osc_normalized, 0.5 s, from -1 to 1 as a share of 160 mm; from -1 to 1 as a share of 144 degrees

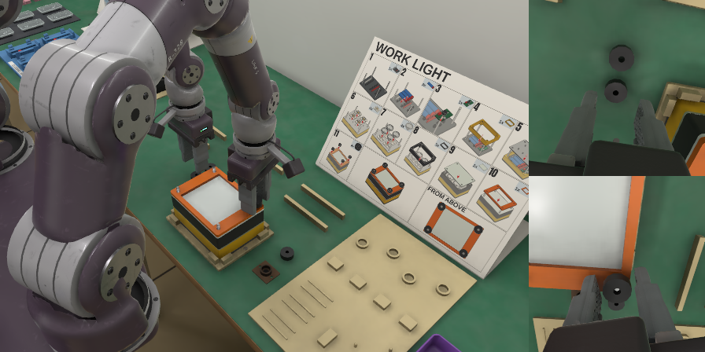R 403 -53 896, 0 1 -100, 96 28 1, 34. L 407 153 857, 1 0 -100, 1 -100 0, 38. Base. Camera -6 -555 1543, 48 56 -67, 76 -65 0

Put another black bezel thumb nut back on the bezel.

[-0.001, 0.000, 0.003, -0.005, -0.003, 0.444, 0.27, 0.000, 0.000, -0.003, 0.000, 0.000, 0.000, 0.20, 0.000, 0.000, 0.000]
